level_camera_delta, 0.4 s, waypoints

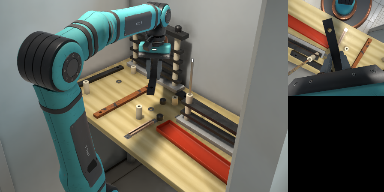R 38 725 1170, -3 98 -20, -99 -1 13, 26. Camera 945, 0 57 82, 100 0 0

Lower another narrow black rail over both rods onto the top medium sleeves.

R615406430500449499474
